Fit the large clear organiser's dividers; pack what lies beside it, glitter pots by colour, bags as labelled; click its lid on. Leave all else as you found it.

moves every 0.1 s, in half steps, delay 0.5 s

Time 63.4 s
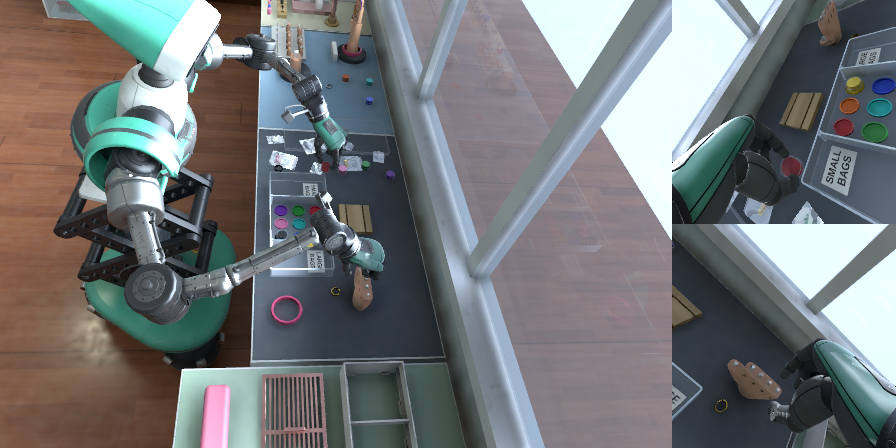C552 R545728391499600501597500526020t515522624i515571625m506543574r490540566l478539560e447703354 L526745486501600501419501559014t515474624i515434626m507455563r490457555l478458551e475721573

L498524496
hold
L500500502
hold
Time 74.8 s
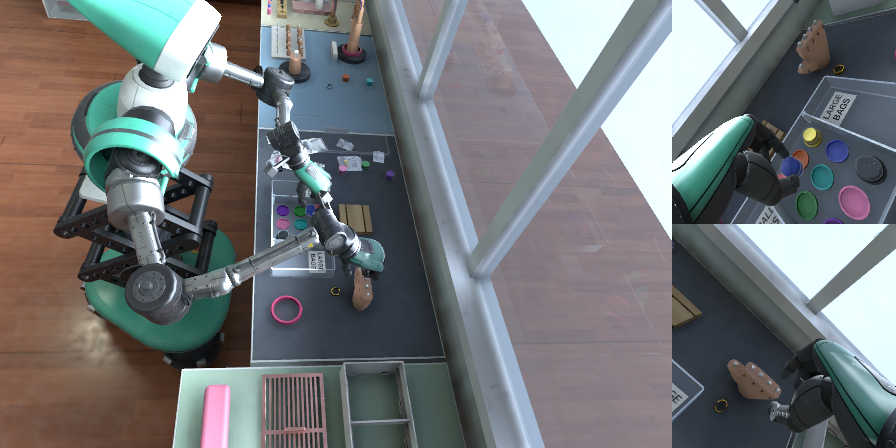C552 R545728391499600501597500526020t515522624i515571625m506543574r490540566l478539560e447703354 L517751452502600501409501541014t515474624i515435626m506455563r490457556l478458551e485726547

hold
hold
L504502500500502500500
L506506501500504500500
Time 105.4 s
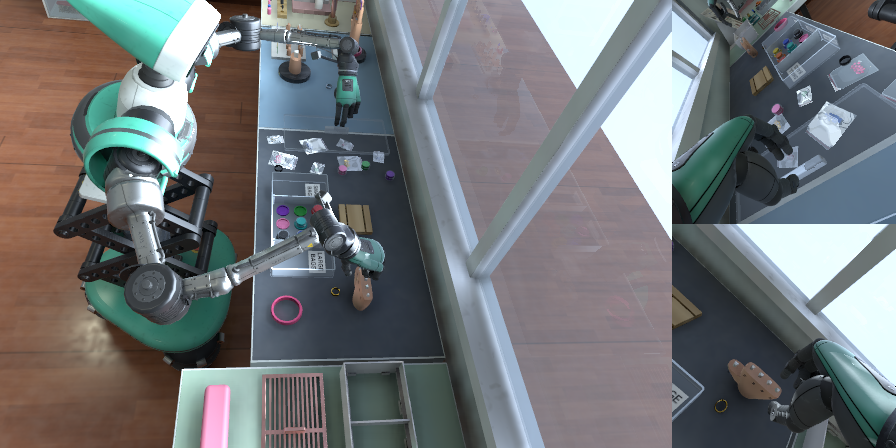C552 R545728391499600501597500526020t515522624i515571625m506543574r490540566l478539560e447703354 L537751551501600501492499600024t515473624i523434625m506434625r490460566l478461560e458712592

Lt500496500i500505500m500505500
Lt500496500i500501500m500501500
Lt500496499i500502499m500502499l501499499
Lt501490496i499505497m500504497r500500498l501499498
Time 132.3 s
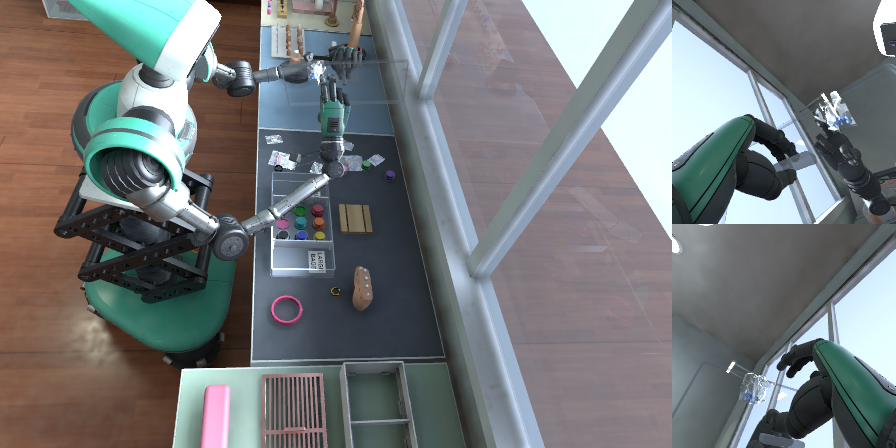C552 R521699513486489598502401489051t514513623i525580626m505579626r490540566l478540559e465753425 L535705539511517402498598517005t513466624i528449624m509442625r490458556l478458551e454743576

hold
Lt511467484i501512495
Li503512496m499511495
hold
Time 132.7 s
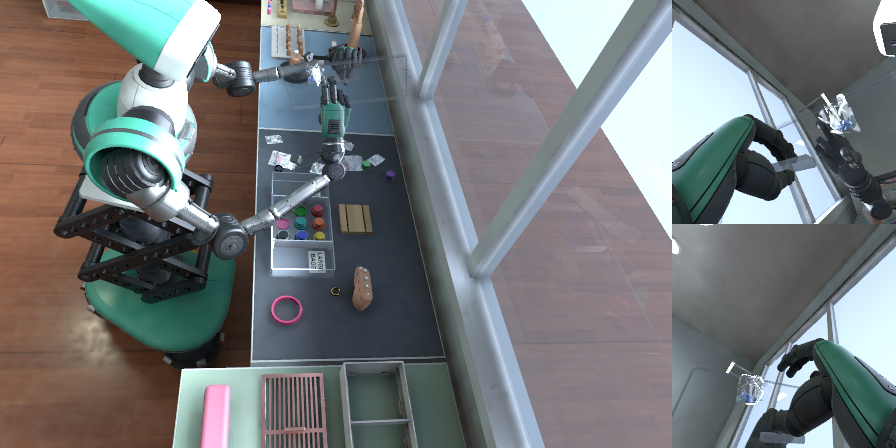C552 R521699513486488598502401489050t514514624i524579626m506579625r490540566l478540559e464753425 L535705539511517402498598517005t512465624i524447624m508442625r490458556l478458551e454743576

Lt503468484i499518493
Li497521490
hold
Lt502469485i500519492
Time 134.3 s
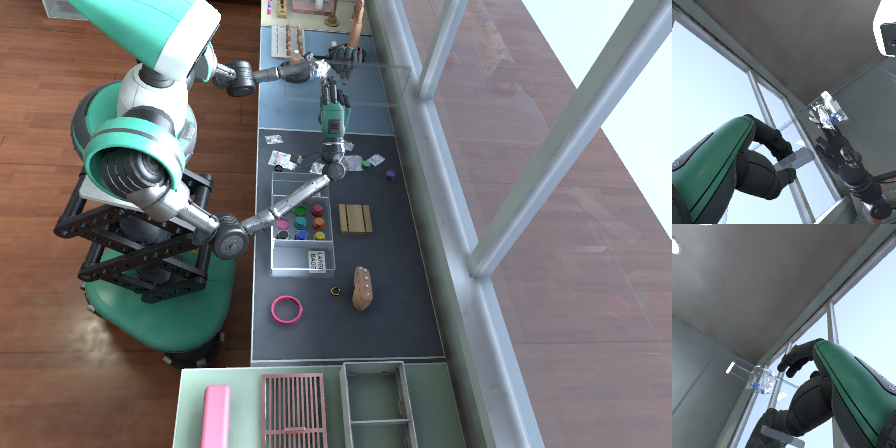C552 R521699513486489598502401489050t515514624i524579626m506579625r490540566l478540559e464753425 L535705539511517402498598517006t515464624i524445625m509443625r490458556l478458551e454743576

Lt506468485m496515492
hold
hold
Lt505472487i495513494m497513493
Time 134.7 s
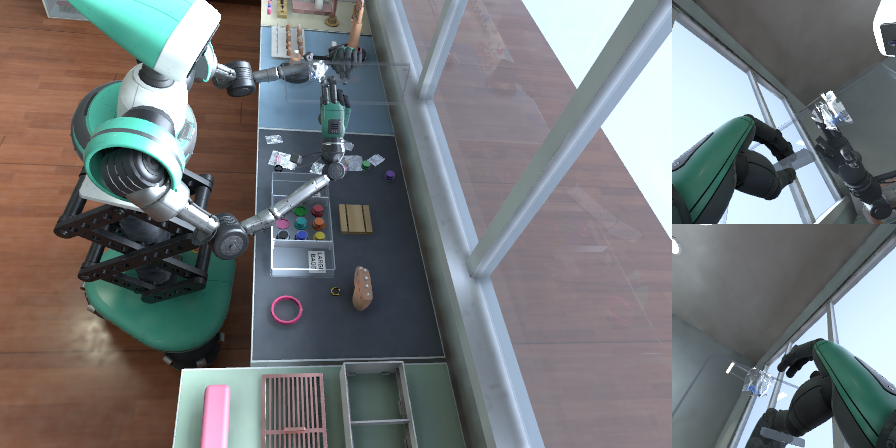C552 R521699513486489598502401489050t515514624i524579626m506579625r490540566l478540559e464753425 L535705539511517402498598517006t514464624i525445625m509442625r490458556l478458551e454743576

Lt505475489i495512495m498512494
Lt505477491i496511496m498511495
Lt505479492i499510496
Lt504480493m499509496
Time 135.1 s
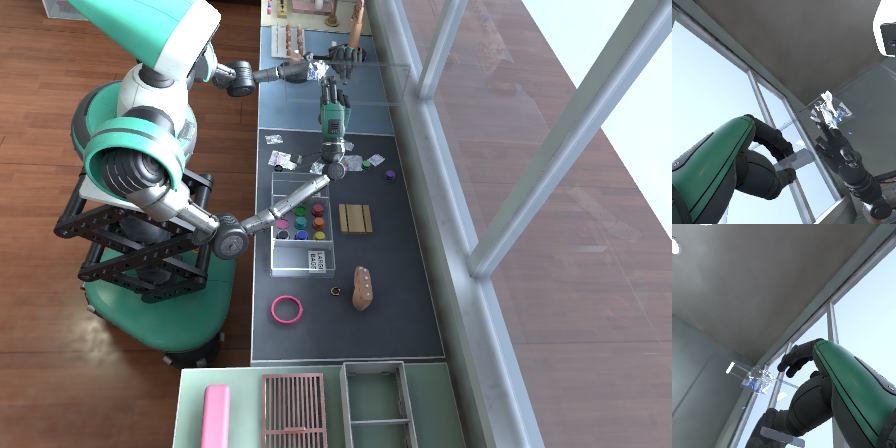C552 R521699513486489598502401489050t515514624i524579626m506579625r490540566l478540559e464753425 L535705539511517402498598517006t515465624i525445625m508443625r490458556l478458551e454743576

Lt502481493i499510496m500508496
Lt502481493m500507496
hold
Lt502482493i499509497m499506497
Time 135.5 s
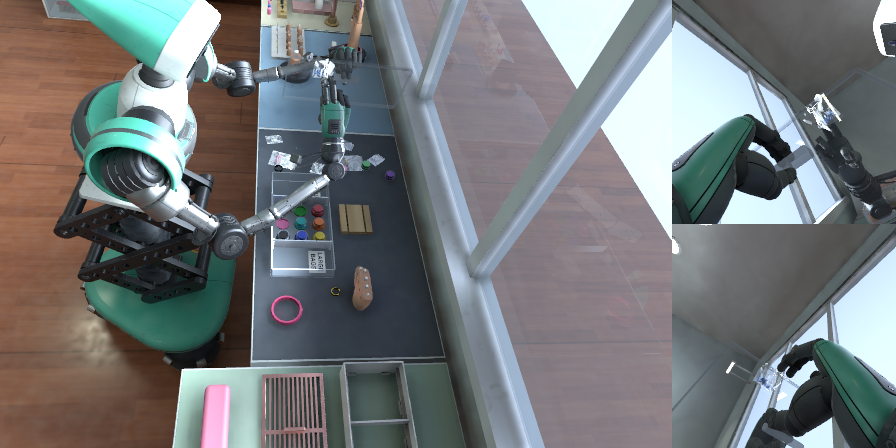C552 R521699513486489598502401489050t515514624i524579626m506579625r490540566l478540559e464753425 L535705539511517402498598517006t516465624i522443626m506444625r490458556l478458551e454743576

hold
Lt501482494
hold
hold
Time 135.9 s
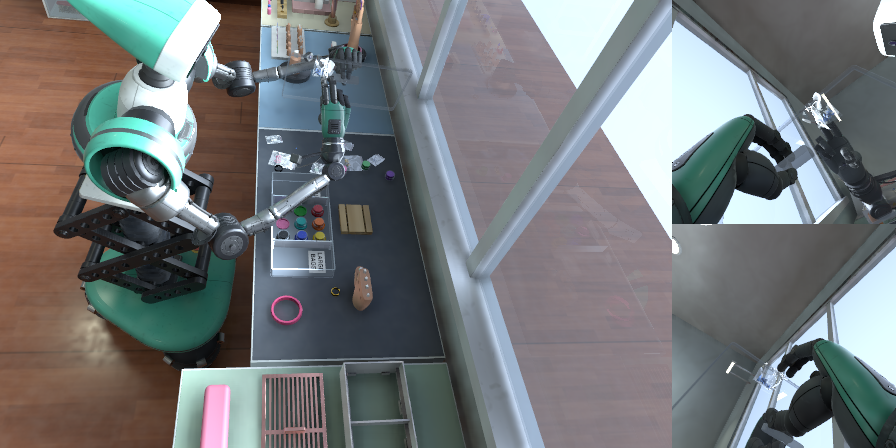C552 R521699513486489598502401489050t515514624i524579626m506579625r490540566l478540559e464753425 L535705539511517402498598517007t516466624i523444625m507444625r490458556l478458551e454743576

Lm500506497
hold
hold
hold
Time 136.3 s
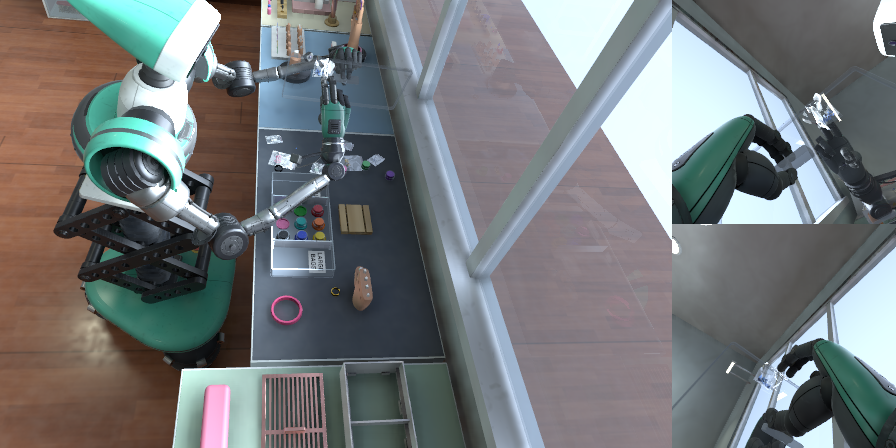C552 R521699513486489598502401489050t515514624i524579626m506579625r490540566l478540559e464753425 L535705539511517402498598517007t516466624i523444626m506444625r490458556l478458551e454743576

hold
hold
hold
R494494499t500495500i500505500m500505500
R488490497t500490500i500511500m500511500
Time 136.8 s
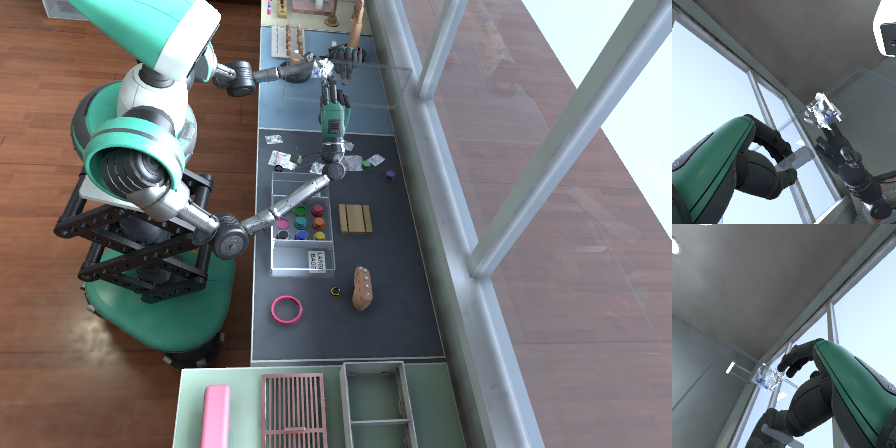C552 R521699513486489598502401489050t515514624i524579626m506579625r490540566l478540559e464753425 L535705539511517402498598517007t516466624i523444625m507444625r490458556l478458551e454743576

R486490497t500489500i500511500m500511500
R486490497
R486490497
R486488501
R490488521
R492486543e510490523
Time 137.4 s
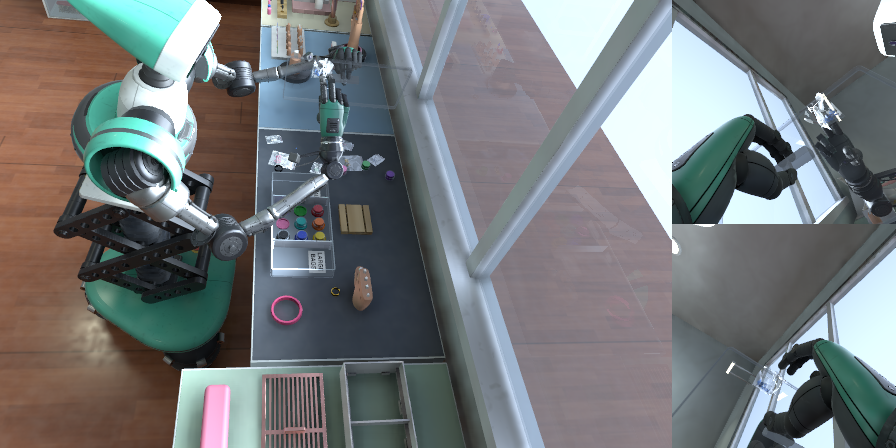C552 R520698513486489598502401489063t515508624i524586626m506586626r490540566l478540559e464753425 L535705539511517402498598517007t516466624i523444625m507444625r490458556l478458551e454743576

R494486547e518484518
R496486539e521482508 Lt500482494i499508497m499505498
R497486534e522482504
R497484530e520482504
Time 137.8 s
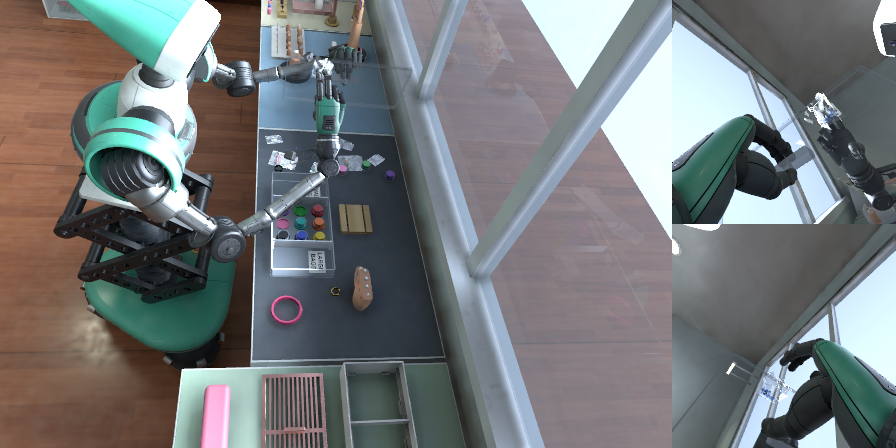C552 R517696513486489598502401489073t515503624i524590626m506591625r490540566l478540559e463754424 L535705539511517402498598517007t516466624i523444625m507444625r490458556l478458551e454743576

R498480516e516486502
R500472502 Lt502482493m500507496
R499468494
R499470492
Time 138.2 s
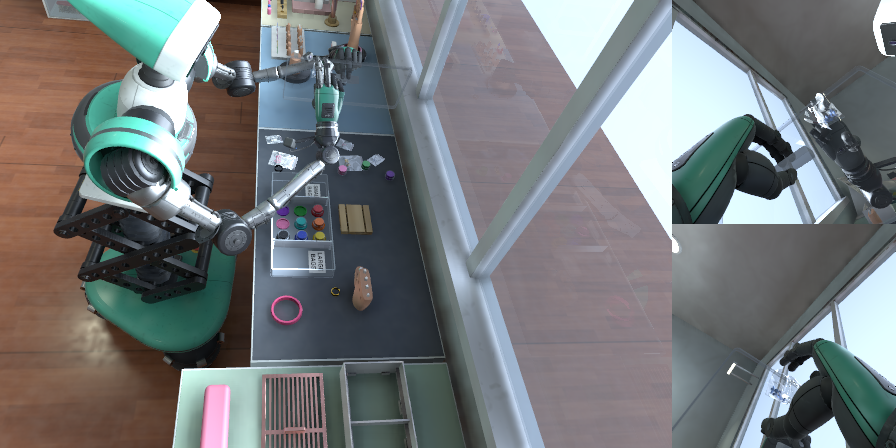C552 R516693523486489598502401489073t515502624i524591626m506591625r490540566l478540559e467750428 L535705539511517402498598517007t515466624i524444625m507443625r490458556l478458551e454743575

R501482494
R500492498
hold
hold
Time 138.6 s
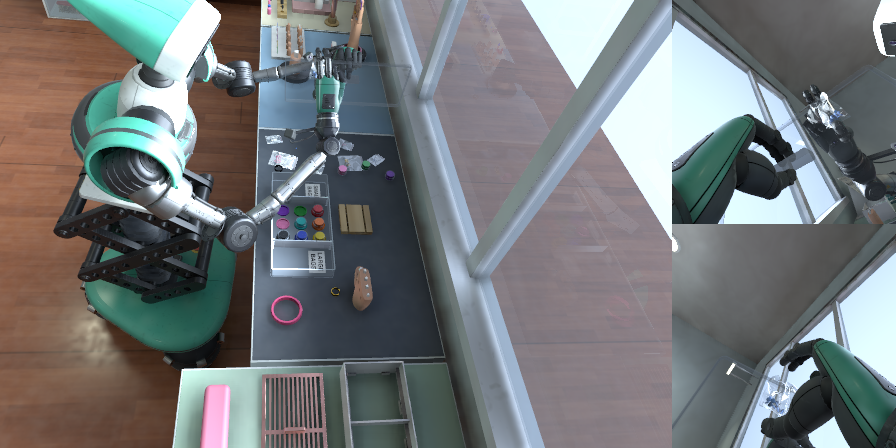C552 R516688525486489598502401489073t515502624i524591626m506591625r490540566l478540559e470748428 L535705539511517402498599517007t515466624i524444625m507443625r490458556l478458551e454743575

hold
hold
hold
hold
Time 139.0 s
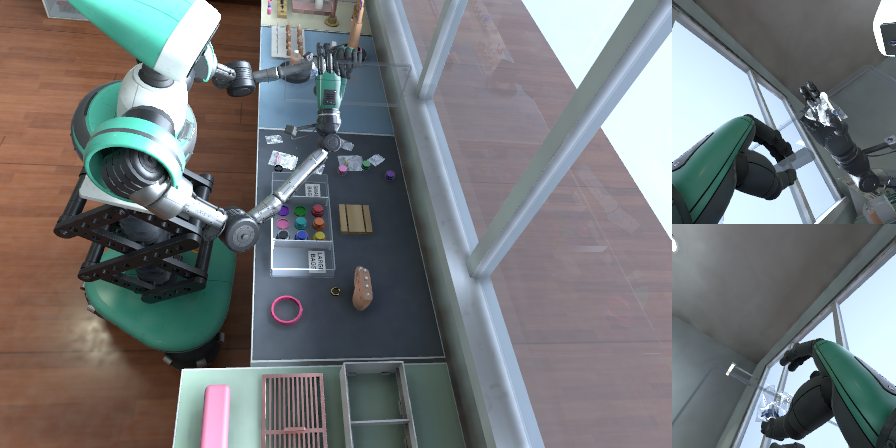C552 R516685525486489598502401489073t515502624i524591626m506591625r490540566l478540559e471747427 L535705539511517402498599517007t515465624i524444625m507443625r490458556l478458551e454743575

hold
R502498498t500506500i500497500m500496500
R504496496m500495500
R501496494t500506500i500497500m500495500
R501498494t500505500i500497500m500495500 Lt503482494m499506498
R499498494t500505500i500497500m500495500
R499500494t500505500i500497500m500495500
R499502494t500504500i500496500m500495500
R499504494t500504500m500495500
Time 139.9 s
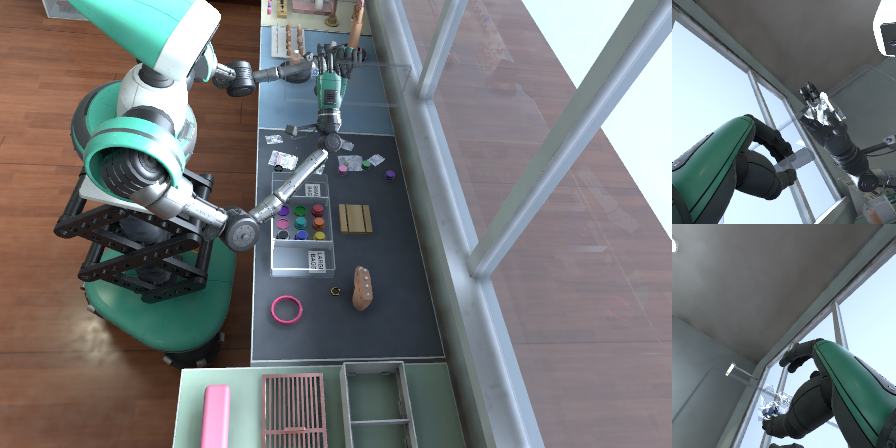C552 R517685524486489598502401489066t515507624i524588626m506587625r490540566l478540559e471747427 L535705539511517402498599517007t515465624i524444625m507443625r490458556l478458551e454743575

R499506494t500504500i500496500m500495500
R499506494t500504500i500495500m500495500
R500506496t500504500m500495500
R498506498t500504500i500495500m500495500
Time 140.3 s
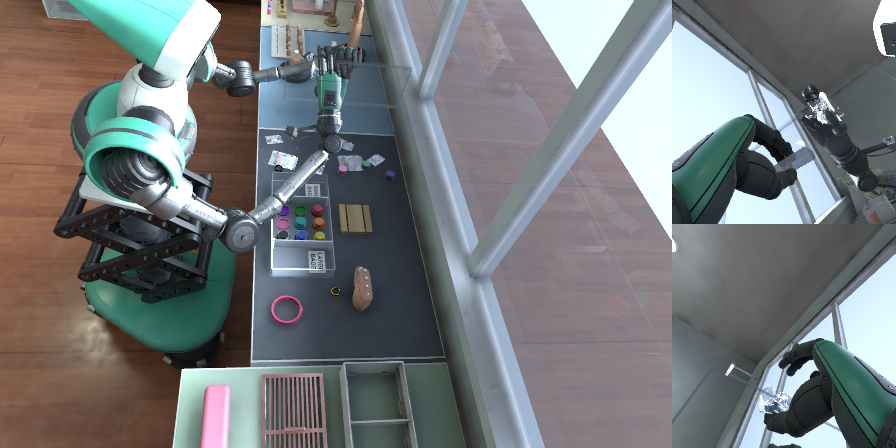C552 R517685523486489598502401489056t515512624i524585626m506581626r490540566l478540559e471747427 L535705539511517402498599517007t515466624i524444625m507443625r490458556l478458551e454743575

R498506500i500494500m500495500
R498506500t500504500i500494500m500495500
R500506500t500504500i500494500m500495500
R500506500t500504500i500493500m500495500
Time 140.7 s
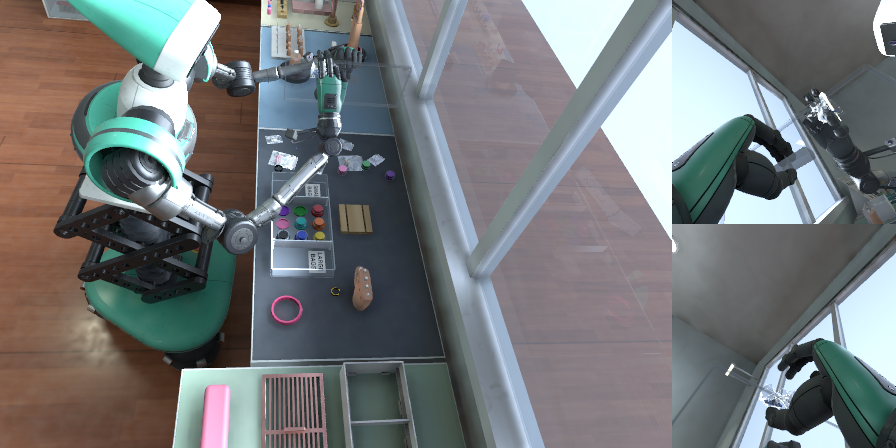C552 R517686522486489598502401489045t515517624i524579626m506574626r490540566l478540559e470748426 L535705539511517402498598517007t515466624i524444625m507443625r490458556l478458551e454743575

R498506500t500504500i500494500m500494500
R498506502t500504500i500493500m500494500
R498504502t500504500i500493500m500494500
R498506500t500504500i500493500m500494500
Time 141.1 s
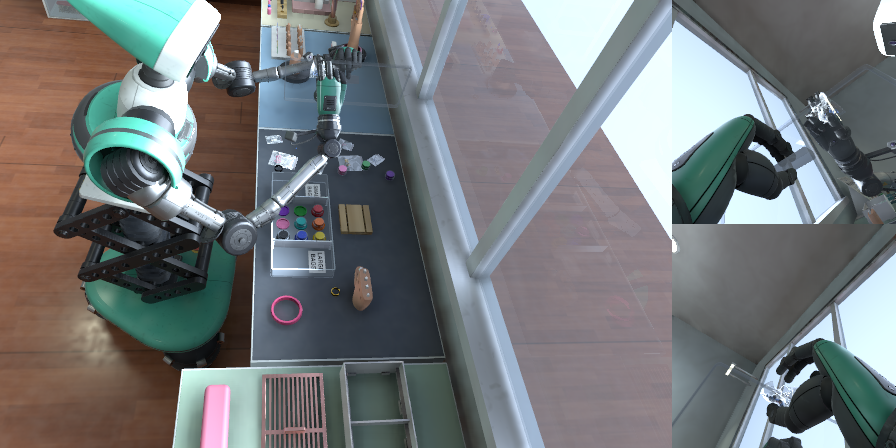C552 R517688522486489598502401489036t515520624i524573626m506569626r490540566l478540559e470749426 L535705539511517402498598517007t515466624i524444625m507443625r490458556l478458551e454743575

R498506500t500504500i500493500m500494500
R500506500t499505500i500493500m500494500 Li498507497m499507497
R500506500t499505500i500493499m500494499
R500506500t500505500i500493499m500493499
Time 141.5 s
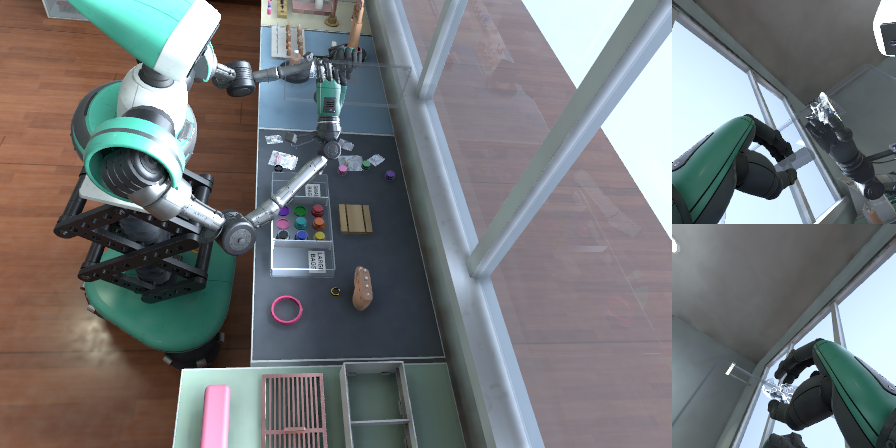C552 R517689522486489598502401489024t515525624i524565626m506562626r490540566l478540559e469749426 L535705539511517402498598517007t515466624i524444625m507443625r490458556l478458551e454743575

R498504500t500505500i500493499m500493499
R498504500t500506500
Rt500506500i499495499m500494499
Rt500507499
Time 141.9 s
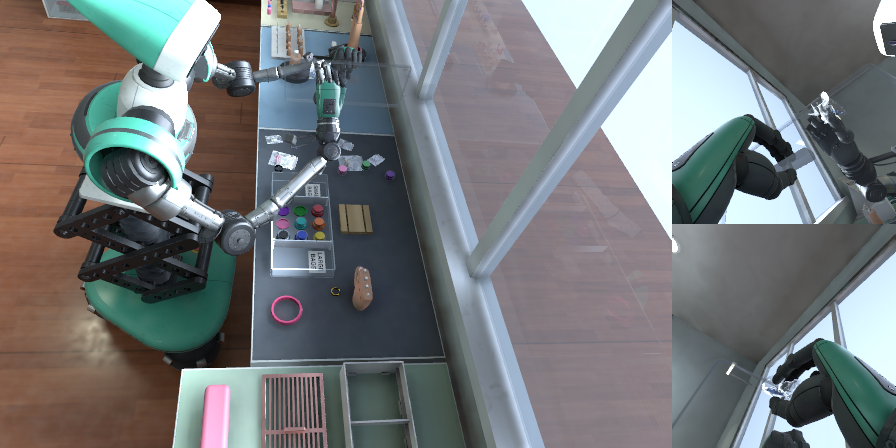C552 R517691522486489598502401489012t515530624i524557626m506556626r490540566l478540559e468750426 L535705539511517402498598517007t515466624i524444625m507443625r490458556l478458551e454743575

Rt500508499 Lt505482493i499506498
Rt500507498i499499500
Rt501514496i498495499m499492496r500500498l501500498
Rt502520493i497491497m498488494r500500497
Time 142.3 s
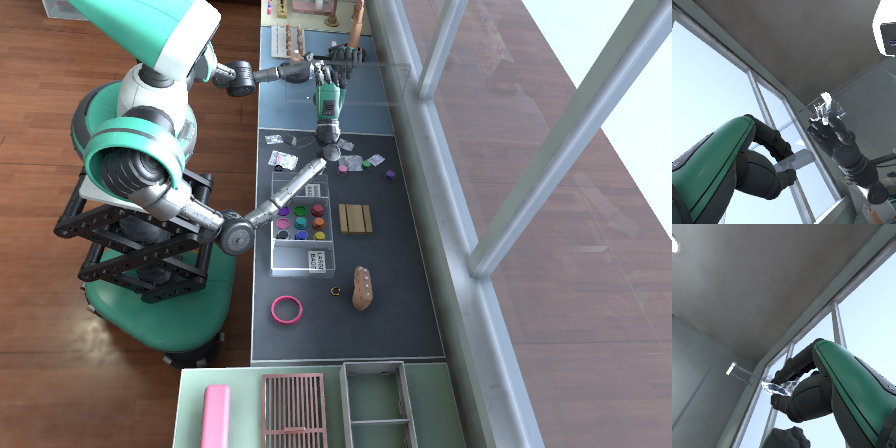C552 R517692522486489598502401489002t515534625i524550625m507551626r490540566l478540559e468750426 L535705539511517402498598517007t514466624i523444625m507443625r490458556l478458551e454743575

Rt502521492m498487493l501500497
Ri497491496r500500497 Lm498508496
Rr500500497l500500498
Rl500500498
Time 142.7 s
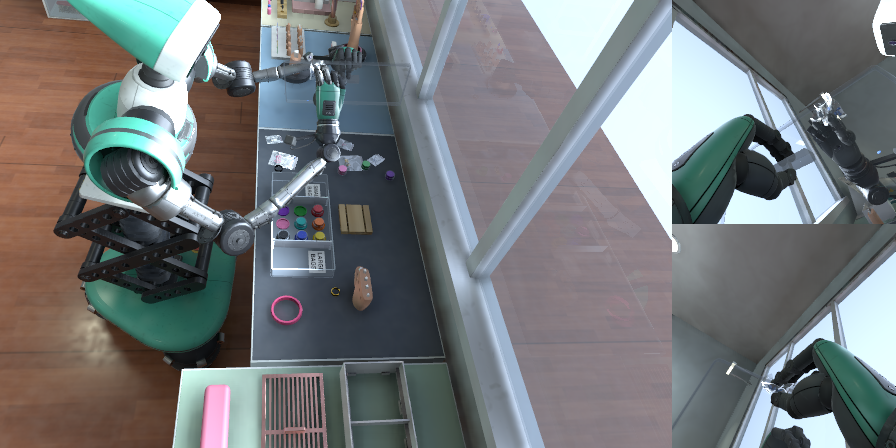C552 R517692522486489598502401489000t515535625i524550626m507551627r490540566l478540559e468750426 L535705539511517402498598517007t515465624i523444625m507442626r490458556l478458551e454743575

Rr500500497l500500498
R500502500l500501498
R500504502r500500497l500501498
R502506502l500501498
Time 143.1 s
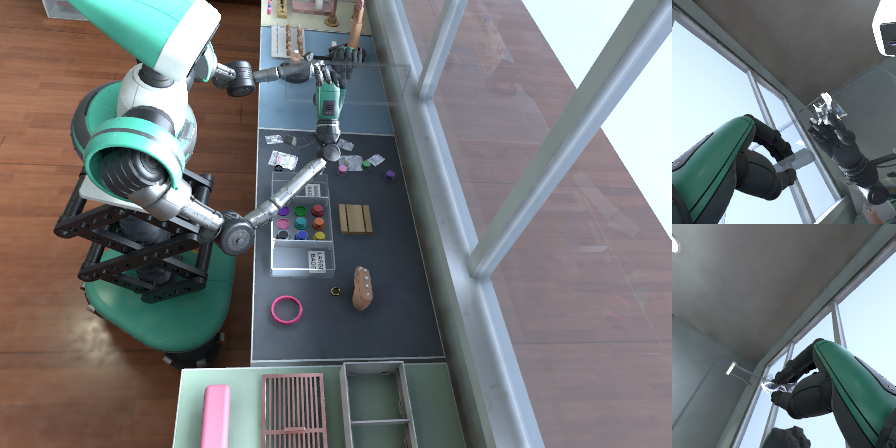C552 R517692522486489598502401489000t516537625i524550626m507550627r491540562l479540556e468750426 L535705539511517402498598517007t515465624i523444625m506442625r490458556l478458551e454743575

R502506502r499501498l500501498
R502508502r499501498l500501498
R502508502
R502506502r500501499
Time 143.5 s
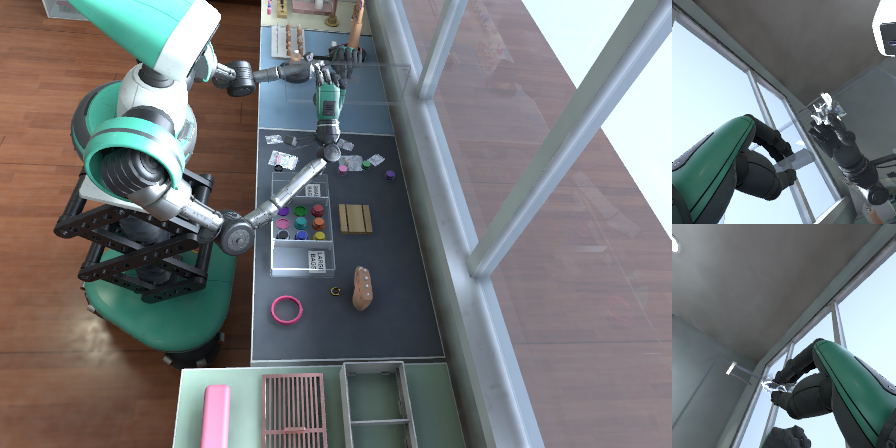C552 R517692522486489598502401489000t516537625i524550626m507550627r491540560l479540554e468750426 L535705539511517402498598517007t514466624i523444625m506442625r490458556l478458551e454743575

Rr500502499
hold
R500500500 Lt507481494m500509496
hold
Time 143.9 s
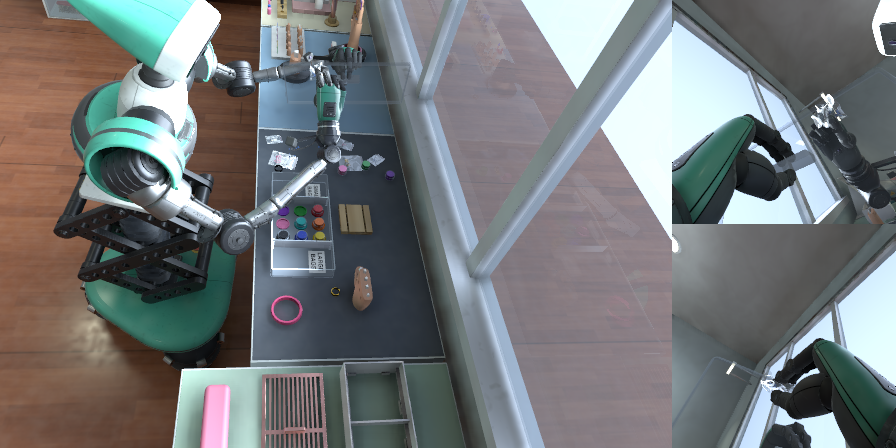C552 R517694523486488598502401489000t517537625i524551626m507550627r490541557l478542551e468750427 L535705539511517402498598517007t514466624i523445625m506442625r490458556l478458551e454743575

R500500500
hold
hold
hold
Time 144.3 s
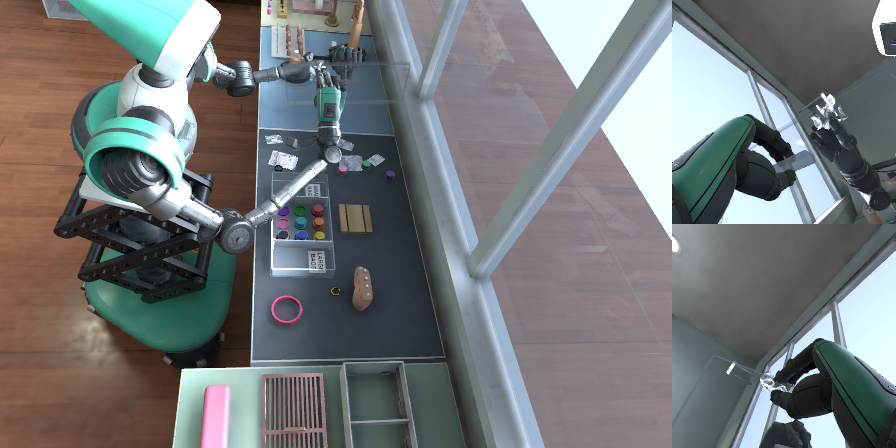C552 R518694523486488598502401489000t517537625i524551626m507550627r490543556l478542551e468750427 L535705539511517402498598517007t514466624i523445625m506443625r490458556l478458551e455743575

hold
R502502500m498489494
R504504502
R504504502
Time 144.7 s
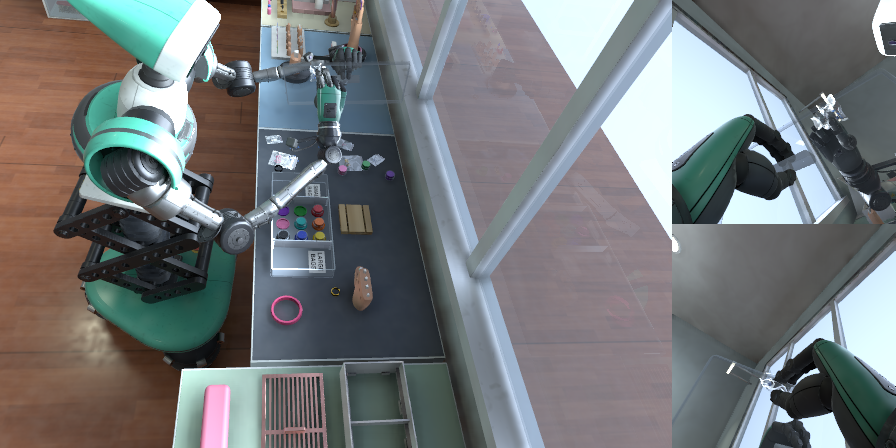C552 R518694523486488598502401489000t517537625i524551626m507550627r490543556l478542551e468750427 L535705539511517402498598517007t514466624i523445625m507443625r490458556l478458551e454743575

R504506502i497489496
R506506501 Lt508481493i499505498
R506506503498498500500e510492497
Re510492495
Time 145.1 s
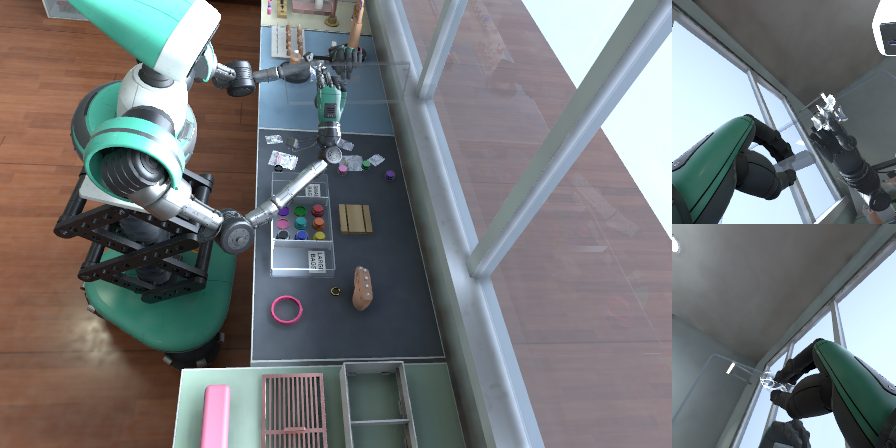C552 R518694523486488598502401489000t518537625i524551626m508550627r490543556l478542551e468750428 L535705539511517402498598517007t514466624i523445625m507443625r490458556l478458551e454743575

hold
R502502500500502500500
hold
hold
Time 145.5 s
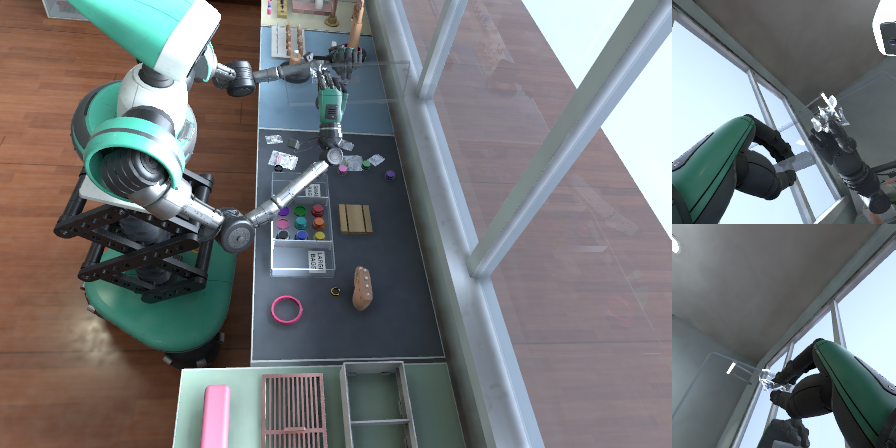C552 R519695523485489598502401489000t518537625i524551626m508550627r490543556l478542551e468749428 L535705540511518402498598517007t514466624i523445625m507443625r490458556l478458551e455743575

Lt509480493i500503499
hold
hold
hold
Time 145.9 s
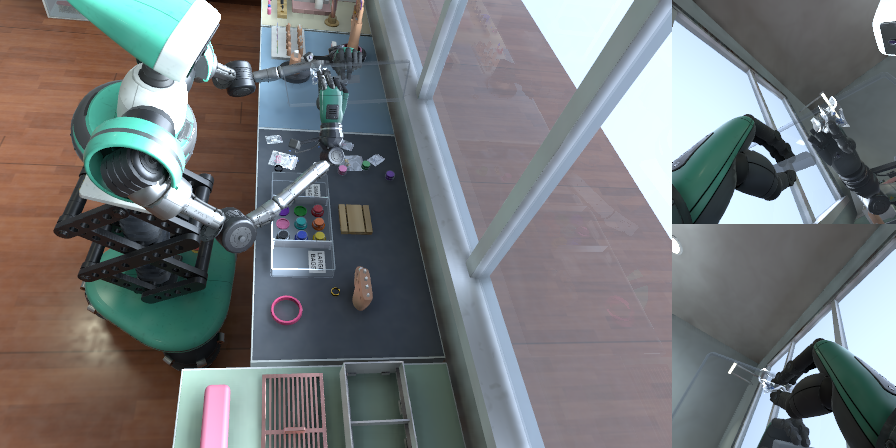C552 R519695523485488598502401489000t518537625i524551626m508550627r490543556l478542551e469749428 L535705540511518402498598517007t514467624i523446625m507443625r490458556l478458551e455743575

hold
hold
hold
hold
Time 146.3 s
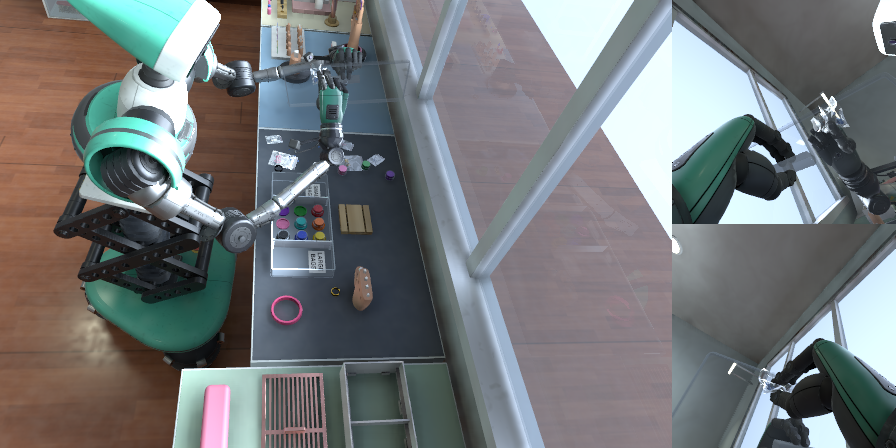C552 R519695523485488598502401489000t518537625i524551626m508550627r490543556l478542551e469749428 L535705540511518402498598517007t514466624i524445625m507443625r490458556l478458551e455743575

hold
hold
hold
Lt509480493m499510495
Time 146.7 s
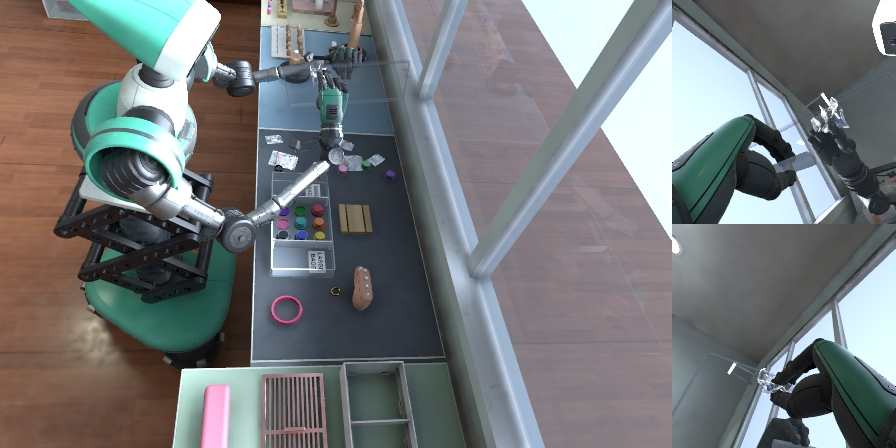C552 R519696523485488598502401489000t517537625i524551626m508550627r490543556l478542551e469749428 L535705540511518402498598517007t514466624i524445625m507443625r490458556l478458551e455743575

hold
hold
hold
hold
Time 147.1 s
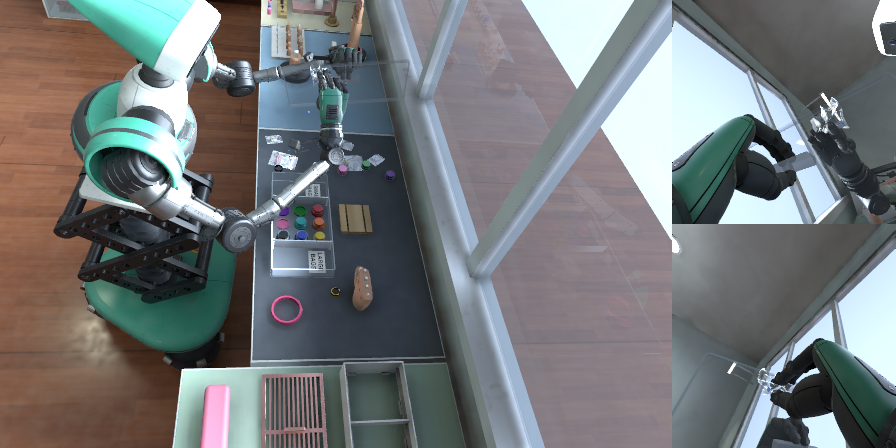C552 R519696523485488598502401489000t517537625i524551626m508551627r490543556l478542551e469749428 L535705540511518402498598517007t514466624i524445625m507443625r490458556l478458551e455743575

hold
hold
hold
hold
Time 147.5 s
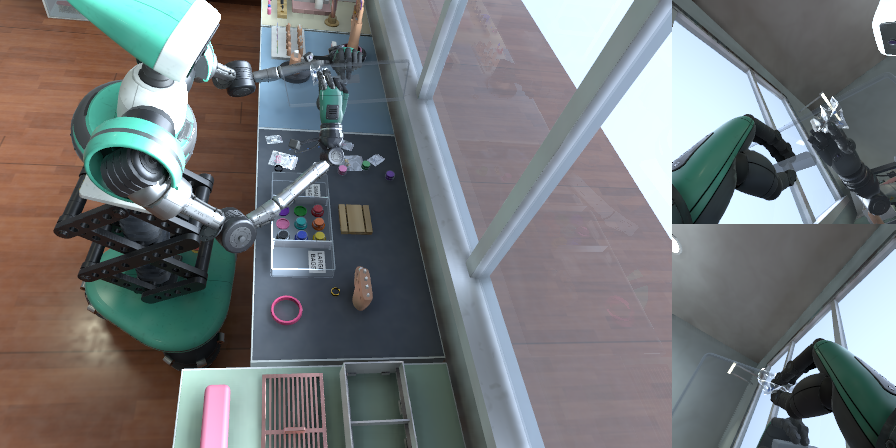C552 R519696523485488598502401489000t517537625i524550626m508551627r490543556l478542551e469749428 L535705539511518402498598517007t514467624i524445625m507443625r490458556l478458551e455743575

hold
hold
hold
hold
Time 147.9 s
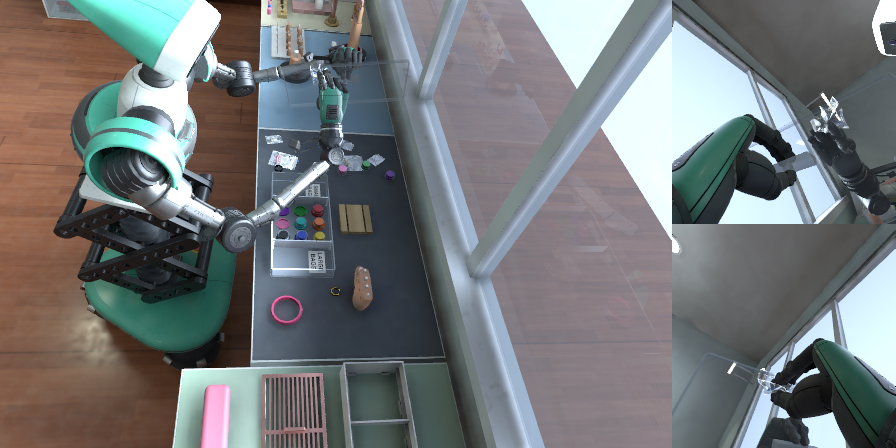C552 R519696523485488598502401489000t517537625i524550626m508551627r490543556l478542551e469749428 L535705540511518402498598517007t514466624i524445625m507443625r490458556l478458551e455743575

hold
hold
hold
hold
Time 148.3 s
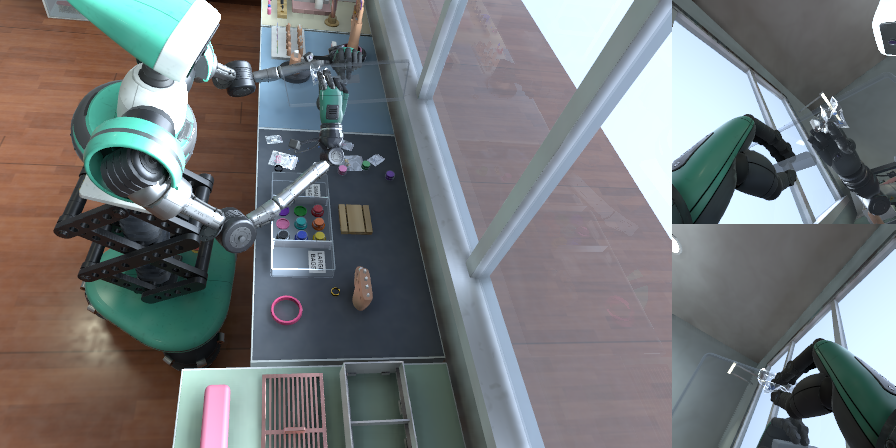C552 R519696523485488598502401489000t517537625i524551626m508551627r490543556l478542551e469749428 L535705539511518402498598517007t514466624i524445625m507443625r490458556l478458551e455743575

hold
hold
hold
hold
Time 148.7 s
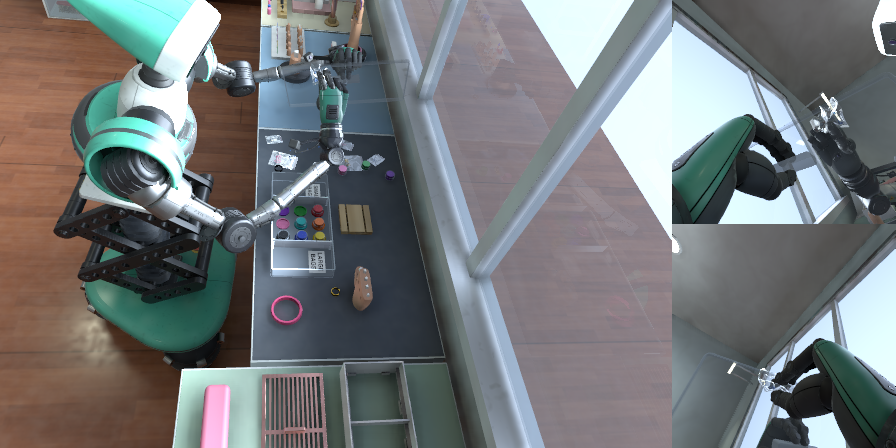C552 R519696523485488598502401489000t517537625i524551626m508551627r490543556l478542551e469749428 L535705539511518402498598517007t514466624i524445625m507443625r490458556l478458551e455743575

hold
hold
hold
Lt510480493m498511494
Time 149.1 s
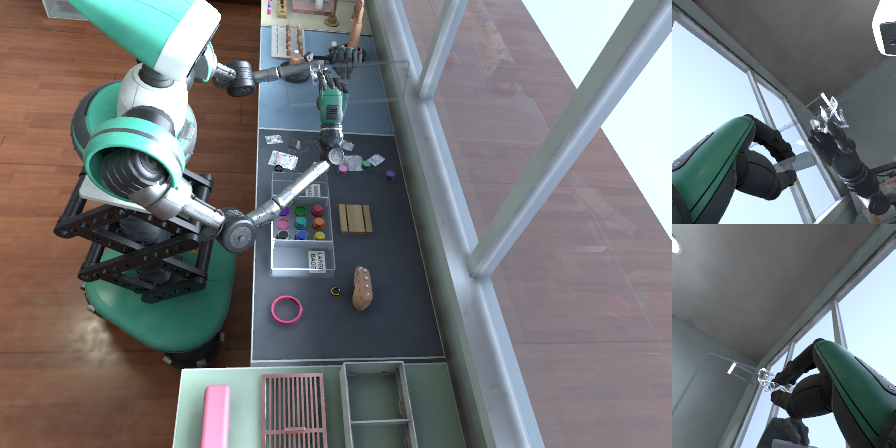C552 R519696523485488598502401489000t517537625i524550626m508551627r490543556l478542551e469749428 L535705539511518402498598517007t514466624i524445625m507443625r490458556l478458551e455743575

hold
hold
hold
hold
